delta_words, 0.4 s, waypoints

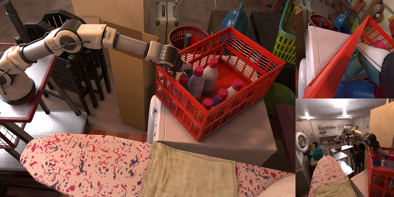R 145 826 750, -1 100 -5, 74 4 67, 76, tips 15 -2 125, 21 90 126, 4 89 126, -12 85 122. Camera 930, -1 80 60, 100 1 0

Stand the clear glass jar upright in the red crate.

R up 5 tipaway 0 open 9t500494499i500507500m500507500r500507500
